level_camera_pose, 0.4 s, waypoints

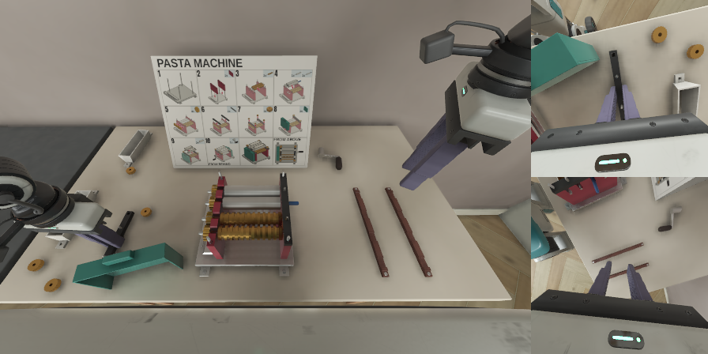R 269 276 216, 1 100 0, 47 0 88, 37. L -384 480 157, 0 100 0, -100 0 4, 15. Base. Head 0 53. Camera 493, 0 80 60, 100 0 0
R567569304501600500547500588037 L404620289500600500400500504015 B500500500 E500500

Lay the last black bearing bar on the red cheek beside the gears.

L404615289500600500400500504000
